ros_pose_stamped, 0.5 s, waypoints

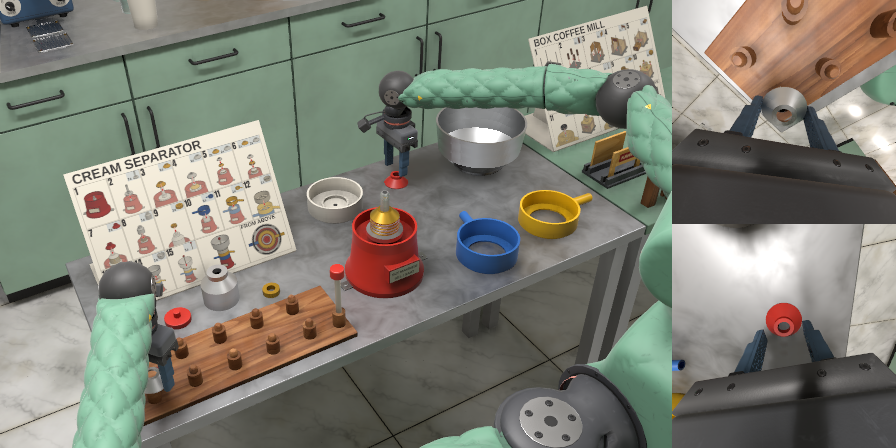R 992 -108 51, 0 0 -100, 100 5 0, 50. L 615 634 64, 0 0 -100, -78 -63 0, 58. Base. Camera -320 736 1046, 71 -36 -60, -48 -88 -3
right_pose: {position: {x: 0.9916, y: -0.1076, z: 0.0509}, orientation: {x: 0.690, y: 0.724, z: 0.001, w: 0.001}}
right_gripper: {position: 0.0504}
left_pose: {position: {x: 0.6147, y: 0.6337, z: 0.0643}, orientation: {x: -0.902, y: 0.432, z: 0.000, w: 0.000}}
left_gripper: {position: 0.0581}
base: {forward: 0.0000, left: 0.0000, turn_left: 0.000}

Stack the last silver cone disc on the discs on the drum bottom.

right_pose: {position: {x: 0.9918, y: -0.1080, z: 0.0507}, orientation: {x: 0.690, y: 0.724, z: 0.001, w: 0.001}}
left_pose: {position: {x: 0.6359, y: 0.5198, z: 0.1463}, orientation: {x: -0.902, y: 0.432, z: 0.001, w: 0.001}}
left_gripper: {position: 0.0483}
